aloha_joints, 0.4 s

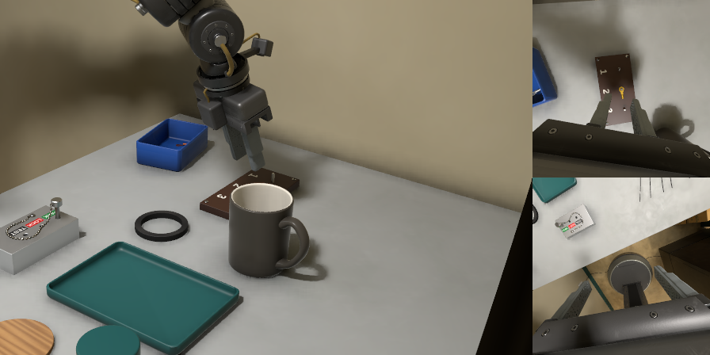R joints 145 -8 -132 101 -30 46 -157, 457 6 1039, 0 0 -100, 0 -100 0, 110. L joints 105 16 -141 47 -72 23 21, 685 430 888, 5 34 -94, 99 -15 0, 34. Torso joints 640. Camera 1312 -253 1304, -59 68 -44, 73 68 6
[1.839, 0.284, -2.468, 0.821, -1.254, 0.408, 0.364, 0.31, 2.539, -0.136, -2.302, 1.759, -0.521, 0.798, -2.744, 1.00, 0.640]

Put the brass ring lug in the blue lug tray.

[1.773, 0.291, -2.419, 0.773, -1.251, 0.358, 0.343, 0.31, 2.539, -0.137, -2.302, 1.757, -0.521, 0.799, -2.744, 1.00, 0.640]
